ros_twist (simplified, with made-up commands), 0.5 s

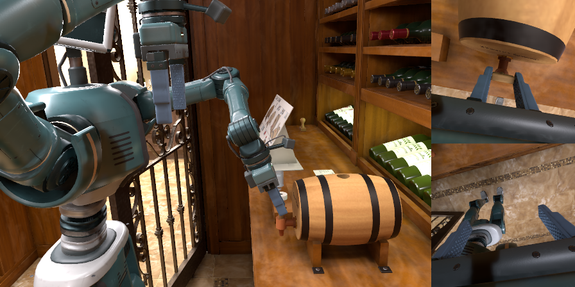R 285 -238 420, 0 0 -100, 0 -100 0, 110. L 472 29 124, 39 0 -92, 1 -100 1, 35. Base. Camera 398 -764 502, -9 96 -26, 100 8 -6

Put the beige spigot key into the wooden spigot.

right_twist: {linear: {x: 0.000, y: 0.000, z: 0.000}, angular: {x: 0.00, y: 0.00, z: 0.00}}
right_gripper: {position: 0.110}
left_twist: {linear: {x: 0.000, y: 0.000, z: -0.021}, angular: {x: 0.00, y: 0.00, z: 0.00}}
left_gripper: {position: 0.000}
cmd_vel: {linear: {x: 0.000, y: 0.000}, angular: {z: 0.000}}
